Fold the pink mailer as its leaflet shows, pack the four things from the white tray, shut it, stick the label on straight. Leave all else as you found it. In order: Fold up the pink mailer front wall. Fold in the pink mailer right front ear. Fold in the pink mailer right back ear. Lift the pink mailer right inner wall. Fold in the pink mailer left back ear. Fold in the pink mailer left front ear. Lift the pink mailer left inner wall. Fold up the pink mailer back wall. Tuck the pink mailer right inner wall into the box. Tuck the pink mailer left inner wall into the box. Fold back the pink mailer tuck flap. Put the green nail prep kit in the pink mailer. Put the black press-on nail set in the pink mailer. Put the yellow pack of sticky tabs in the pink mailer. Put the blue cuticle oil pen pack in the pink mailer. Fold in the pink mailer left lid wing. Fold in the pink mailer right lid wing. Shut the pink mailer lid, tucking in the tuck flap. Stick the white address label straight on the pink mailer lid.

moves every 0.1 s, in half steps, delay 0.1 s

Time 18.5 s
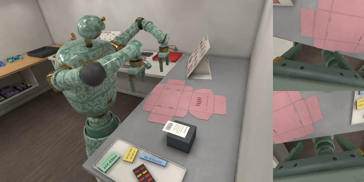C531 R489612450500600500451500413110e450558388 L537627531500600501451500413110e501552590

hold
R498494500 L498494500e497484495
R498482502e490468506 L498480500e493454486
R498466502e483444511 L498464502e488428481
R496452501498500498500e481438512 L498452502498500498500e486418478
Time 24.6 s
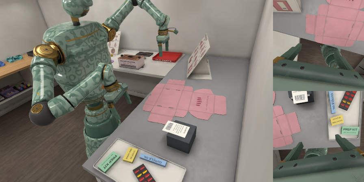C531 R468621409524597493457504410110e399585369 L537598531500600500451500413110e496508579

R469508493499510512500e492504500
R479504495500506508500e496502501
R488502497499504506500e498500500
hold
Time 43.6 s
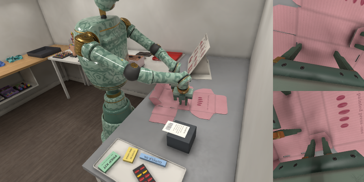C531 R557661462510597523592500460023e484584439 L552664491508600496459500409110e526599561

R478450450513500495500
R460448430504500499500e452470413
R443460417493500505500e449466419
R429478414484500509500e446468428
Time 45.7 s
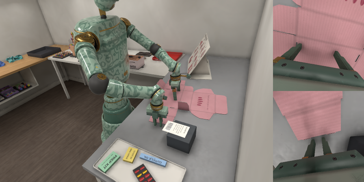C531 R511664423500600500592500460023e449578404 L552664491508600496459500409110e526599561

R514500511502490502500
R511500513500494500500
R506498508497496493500
R505496505495498487500
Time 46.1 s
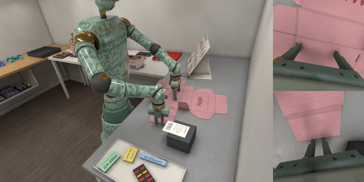C531 R513664424500600500594500466023e451579405 L552664491508600496459500409110e526599561

R505496507495500485500
R505496507497502485500
R505498507500510490500
R503498507502518498500
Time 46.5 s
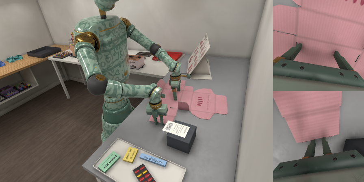C531 R513664424510599495592489463023e447578403 L552664491508600496459500409110e526599561

R503498507507516514500
R505496507514508528500
R506494508518502531500
R506492508515500526500
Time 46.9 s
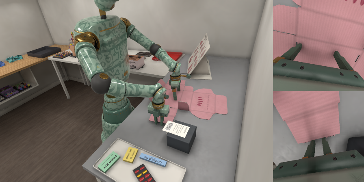C531 R513663424496600501590504456024e451578405 L552664491508600496459500409109e526599561

R508494508510490512500
R508498508506482499500e506496501
R508500510515490479500 L498518502
R507498514528502465500
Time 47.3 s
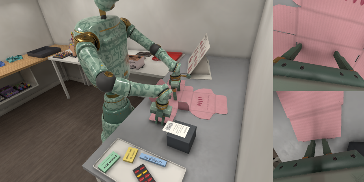C531 R514663425489599506593512465023e456578407 L552664491508600496459500409109e526599561

R507488516534508467500
R507478516534506475500
R509466525540504478500
R513456532546502480500
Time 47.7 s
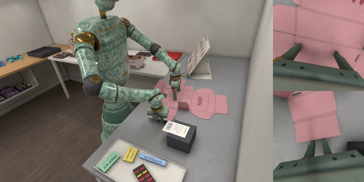C531 R514659427512595529592500462023e443579402 L552664491508600496459500409110e526599561

R519448543545500481500
R525446553538500484500
R531446564525500489500
R535448573512500494500
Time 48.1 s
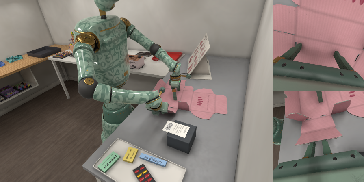C531 R518648436523580555592500461023e438580401 L552664491508600496459500409110e526599561

R538458584502500500500e538488506
R539474589495500503500e555488512
R540492587487500505500
R535504573482500506500
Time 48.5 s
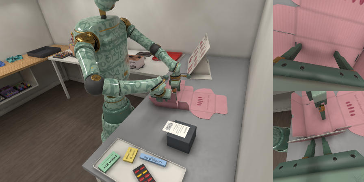C531 R527640457522582553592500461023e449578404 L552664491508600496459500409110e526599561

R511498523484500507500
R488484464488500506500
R474468422487500505500
R474456406482500508507
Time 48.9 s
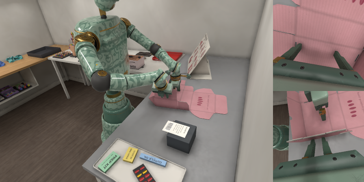C531 R526637453519588543592500461023e450573402 L552664491508600496459500409110e526599561

R481450401473502512500
R491448414470508516515 L498514502
R506464466480530516500 L502498502500498500500
R520482521491554514516 L507476504500500500479
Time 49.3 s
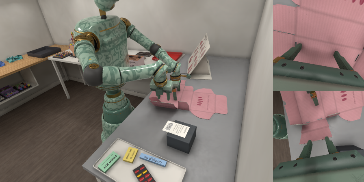C531 R523628437513596527590500456045e448565400 L552664491508600496459500409110e526599561

R526494559497570514500 L525458516502522500500
R528500574500578510516e556482525 L542454534504548501465
R531512579498582508500 L553460547504568501500
R536526578496582507517 L560466552506578501476
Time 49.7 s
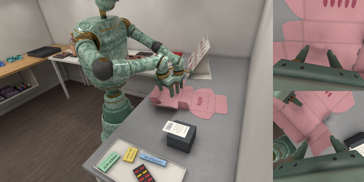C531 R529627450515597517554506416077e457561403 L559656496507600497438502422061e530596564

R543546575493582505500 L561472555506584501500
R547562572489582502513 L557482558506586501492
R548572570490578500500 L550496558503584503500
R545576565490570498500 L544510559503584505493
